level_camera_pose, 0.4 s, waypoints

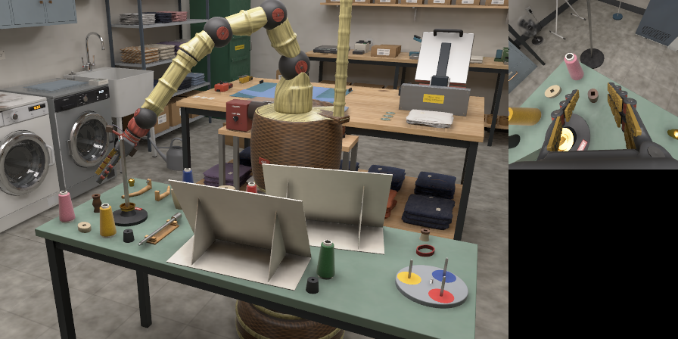R -570 659 1690, -62 77 -13, -20 0 98, 62. Base. Camera 805, 0 35 94, 100 -1 0
R358665673438577487480500598062 B500500500

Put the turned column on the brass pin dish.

R354684672437577487480500598062
